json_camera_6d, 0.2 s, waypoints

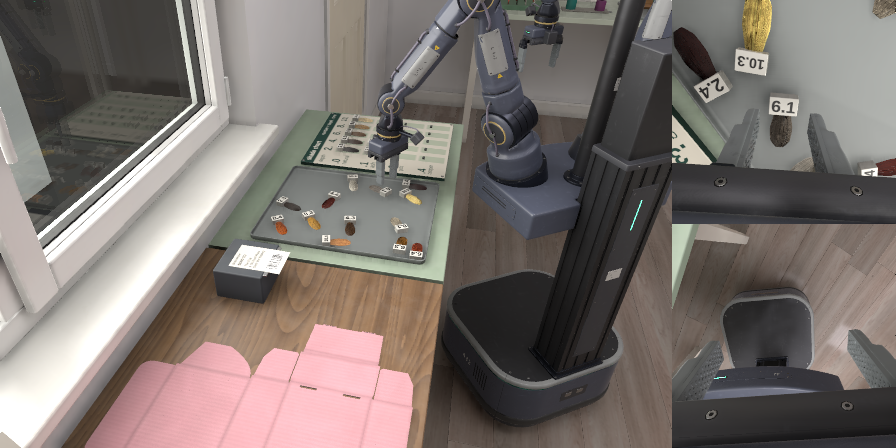R 629 -498 1703, 0 82 57, 94 -21 29, 110. L 140 -130 1495, 0 82 58, -71 41 -57, 42. Base. Camera 815, 0 -82 -58
{"right": {"position": [0.629, -0.498, 1.703], "rotation": [-0.351, -0.536, 0.768, 0.936, -0.205, 0.285], "gripper": 0.110}, "left": {"position": [0.140, -0.130, 1.495], "rotation": [0.704, 0.407, -0.582, -0.711, 0.406, -0.574], "gripper": 0.042}, "base": [0.000, 0.000, 0.000]}

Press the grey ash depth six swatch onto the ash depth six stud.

{"right": {"position": [0.629, -0.498, 1.703], "rotation": [-0.351, -0.535, 0.768, 0.936, -0.204, 0.286], "gripper": 0.110}, "left": {"position": [0.139, -0.125, 1.499], "rotation": [0.702, 0.408, -0.584, -0.713, 0.405, -0.573], "gripper": 0.042}, "base": [0.000, 0.000, 0.000]}
